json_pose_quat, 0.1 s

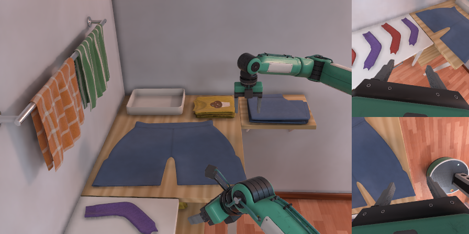R 560 -365 1001, -1 0 -100, -99 -14 1, 79. L 614 310 1070, 61 -36 -71, -52 -85 -1, 79. Base. Camera 464 1033 1807, 24 -82 -51, -97 -25 -6
{"right": {"position": [0.560, -0.365, 1.001], "rotation": [0.003, 0.755, -0.656, -0.004], "gripper": 0.079}, "left": {"position": [0.614, 0.310, 1.070], "rotation": [0.098, 0.889, -0.254, 0.369], "gripper": 0.079}, "base": [0.000, 0.000, 0.000]}

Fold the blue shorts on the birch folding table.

{"right": {"position": [0.583, -0.326, 0.987], "rotation": [-0.001, 0.755, -0.656, -0.003], "gripper": 0.075}, "left": {"position": [0.621, 0.311, 1.048], "rotation": [0.094, 0.895, -0.264, 0.347], "gripper": 0.075}}
